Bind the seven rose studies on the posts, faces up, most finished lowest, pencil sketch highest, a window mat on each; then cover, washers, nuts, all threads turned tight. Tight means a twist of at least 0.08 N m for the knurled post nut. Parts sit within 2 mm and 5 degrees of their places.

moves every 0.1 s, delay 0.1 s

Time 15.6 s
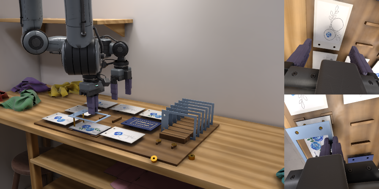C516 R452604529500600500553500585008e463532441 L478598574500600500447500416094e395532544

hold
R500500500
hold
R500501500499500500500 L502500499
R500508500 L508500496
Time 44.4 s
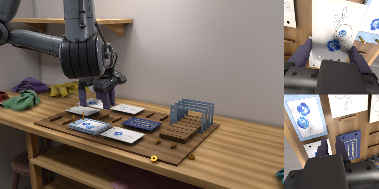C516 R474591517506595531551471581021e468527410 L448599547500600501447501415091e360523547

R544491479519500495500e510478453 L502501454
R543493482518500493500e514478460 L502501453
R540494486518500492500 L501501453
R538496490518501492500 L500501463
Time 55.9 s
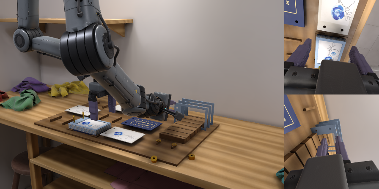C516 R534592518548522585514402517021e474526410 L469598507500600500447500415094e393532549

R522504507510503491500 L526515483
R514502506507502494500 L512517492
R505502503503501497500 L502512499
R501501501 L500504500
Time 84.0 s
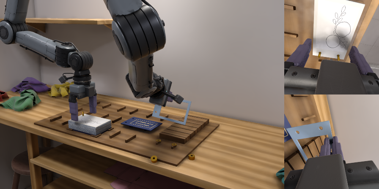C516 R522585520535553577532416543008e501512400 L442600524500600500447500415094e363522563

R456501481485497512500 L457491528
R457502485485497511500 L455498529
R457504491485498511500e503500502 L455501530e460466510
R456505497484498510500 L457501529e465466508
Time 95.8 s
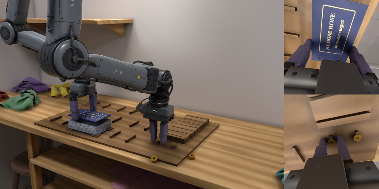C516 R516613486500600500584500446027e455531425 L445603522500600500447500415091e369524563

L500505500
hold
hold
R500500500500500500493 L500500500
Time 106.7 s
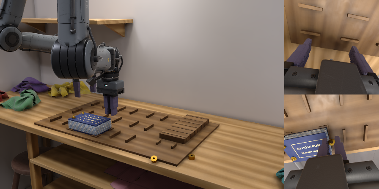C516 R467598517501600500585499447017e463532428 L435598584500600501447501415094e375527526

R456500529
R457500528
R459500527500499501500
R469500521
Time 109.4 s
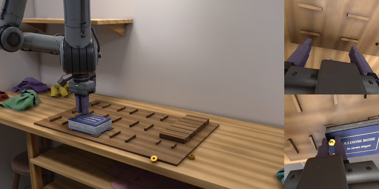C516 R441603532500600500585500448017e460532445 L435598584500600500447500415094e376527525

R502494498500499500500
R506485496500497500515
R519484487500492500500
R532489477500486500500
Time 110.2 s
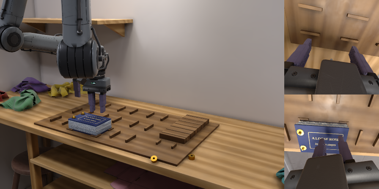C516 R465597514500600501598500483032e462531426 L435598584500600500447500415094e376527525

R542501470500481499500
R542501470500481500500
R541500470499482500500
R541500471499482500500
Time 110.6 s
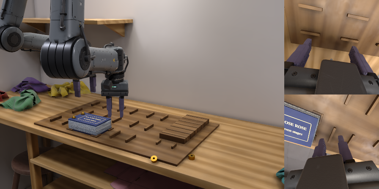C516 R482597503500600500600500508032e456530418 L435598584500600500447500415094e376527525

R542500471500481499500
R541500470500481499500
R542500469499481500500
R542500471500482500500
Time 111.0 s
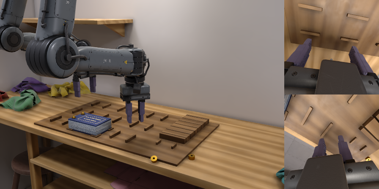C516 R500597490500600500593500536032e449529420 L435598584500600500447500415094e376527525

R541501470500482499500
R541501469499481499500
R542500470499481500500
R542499471500481500500
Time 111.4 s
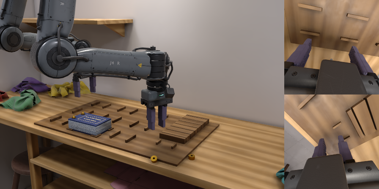C516 R521598475500600501577500564032e450531428 L435598584500600500447500415094e376527525

R542500470500482499500
R541503470499482499500
R538512473499483500500
R532520478500486500500
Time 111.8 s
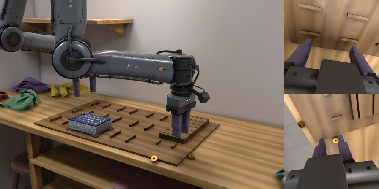C516 R538602463500600501557500582032e463532430 L435598584500600500447500415094e376527525

R519522486500492500500
R505520495
R499513501
hold
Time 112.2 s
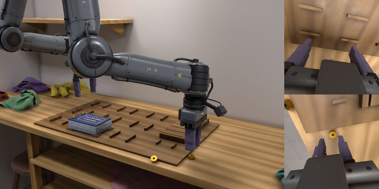C516 R541609461500600500553500585032e471530422 L435598584500600500447500415094e376527525

hold
hold
R500505503
R501510504
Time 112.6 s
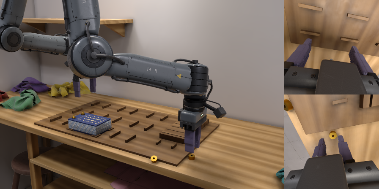C516 R541610462500600501553500585032e472530421 L435598584500600500447500415094e376527525

R501513502
R500514500
R500512500
R500509500499500499500
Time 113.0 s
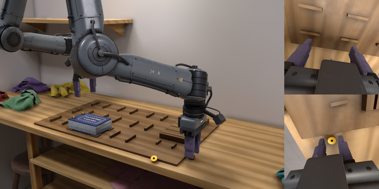C516 R542615462500600500553500585032e475529419 L435598584500600500447500415094e376527525

R500505500
R499502499500500500500
R500500500
R500500500500500500481
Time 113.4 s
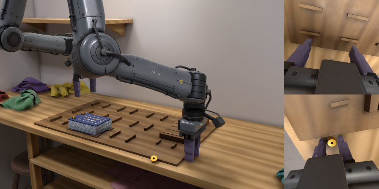C516 R542616462501600500553500585032e475529418 L435598584500600500447500415094e376527525

hold
hold
hold
hold
hold
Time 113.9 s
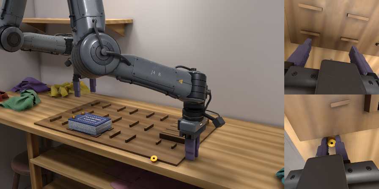C516 R542617462501600500553500585020e475529418 L435598584500600500447500415094e376527525

R500498500
R500490501
R500480501
R498467502
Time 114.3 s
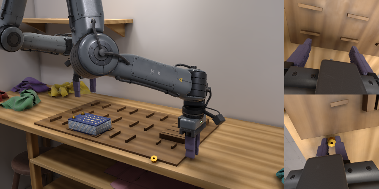C516 R542612462501600500553500585020e473529419 L435598584500600500447500415094e376527525

R493458504500499501500
R479465511500496501500
R464478519500494500500e460503530
R455490524499493500500e460499509
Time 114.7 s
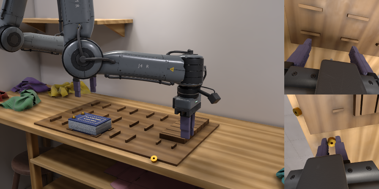C516 R533597467501600501549499587020e460532433 L435598584500600500447500415094e376527525

R452498526499492501500e471496490
R453500527500492500500e480495479
R453501527501492500500e487495475
R452502527501492501500e494495475
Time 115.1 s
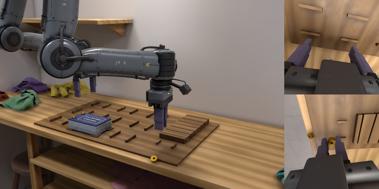C516 R512597478501600500538500592020e451530425 L435598584500600500447500415094e376527525

R453501527500492501500e502495477
R453501527500492500500e508496479
R452501527501492500500e513498484
R452501526501492501500e516499491
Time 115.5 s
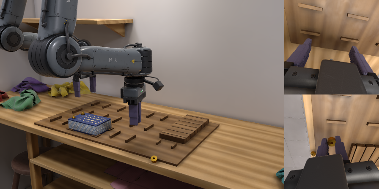C516 R488597491501600500525500597020e454529415 L435598584500600500447500415094e376527525

R453501527500492501500e518500499
R453501527500493500500e518502505
R453501526500493500500e517504511
R452501526500492501500
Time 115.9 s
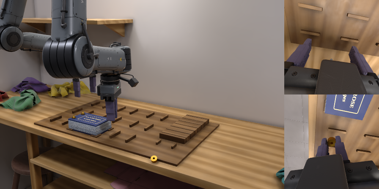C516 R467597502501600499514501599020e463529417 L435598584500600500447500415094e376527526

R452500527501492501500
R452500527501492500500
R453501526500492500500
R455500526500492501500
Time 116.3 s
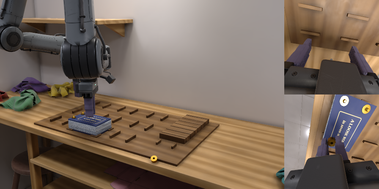C516 R446598514501600500502500600020e467531429 L435598584500600500447500415094e376527526

R457500524500493501500
R467500518500495500500
R478500512500496500500
R489500506
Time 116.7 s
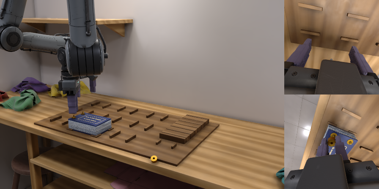C516 R433598520501600500495500600020e465532440 L435598584500600500447500415094e376527526

hold
hold
hold
R503501499
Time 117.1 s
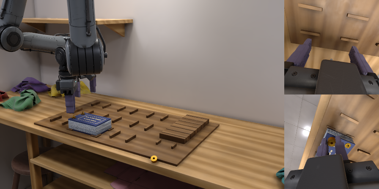C516 R432598521501600500494500600020e465532441 L435598584500600500447500415094e376527526

R506501499500500501500
R507502500
R505503500
R503504500
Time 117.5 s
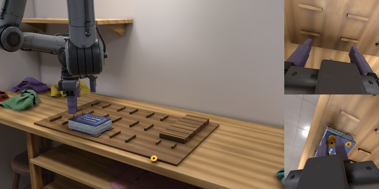C516 R435599520500600500494500600020e465532440 L435598584500600500447500415094e376527526

R501504500
R500504500
R500504501
R500505500
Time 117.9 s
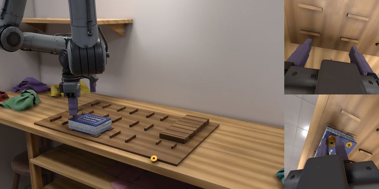C516 R435601521500600500494500600020e466532441 L435598584500600500447500415094e376527526

R500505500
R500503500
R500502500
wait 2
R500502500500522500500
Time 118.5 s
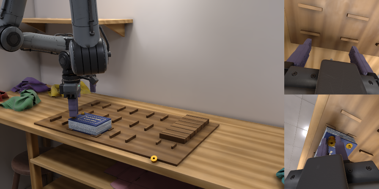C516 R435602521500600500494500600020e467532441 L435598584500600500447500415094e376527526

R500502500500544500500
R500502500501551500500
R500501500500552500500
R500501500500552500500
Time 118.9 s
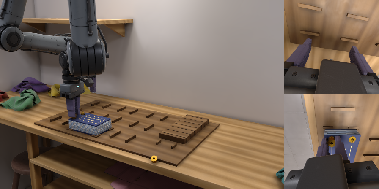C516 R435602520500600500552500585019e465532437 L435598584500600500447500415094e376527526

R500501500500552500500
R500501501500552500500
R501501501500552500500
R501501501501552500500
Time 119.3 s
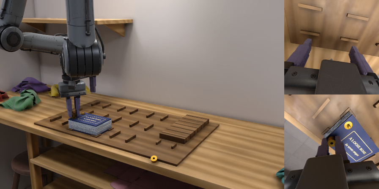C516 R435602520500600500599500513019e463532436 L435598584500600500447500415094e376527526

R501501500501552500500
R501501500500552500500
R501501500500552500500
R501501500500552500500
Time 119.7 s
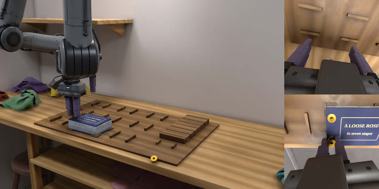C516 R435602520500600500585500447019e461532436 L435598584500600500447500415094e376527526

R501501500500552500500
R501502500500551500500
R501502500500551500500
R501502499500551500500
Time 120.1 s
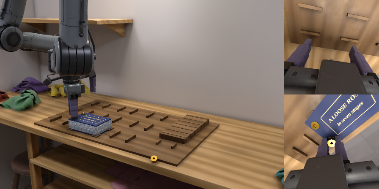C516 R435602521500600500513500401019e456532439 L435598584500600500447500415094e376527526

R501502499500551500500
R501502499500552500500
R501502499500548500510
R501502499500529500509
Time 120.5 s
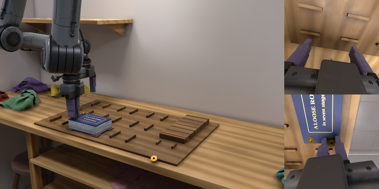C516 R435602521500600500447500415019e447531442 L435598584500600500447500415094e376527526

R500502498500510500500
hold
R499499501500496500500
R500499501500477500500
